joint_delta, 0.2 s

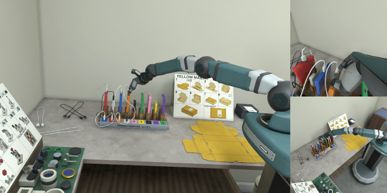R joints 53 81 33 22 46, 584 -648 178, 49 5 -87, 3 -100 -5, 2, tips 21 33 107, 18 56 108, 6 45 63. Torso joints 767. Base. Camera 616 741 707, -9 -93 -37, -99 6 10

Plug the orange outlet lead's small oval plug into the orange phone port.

R501487541454497498t500526481i506476480m500500500 B500500500
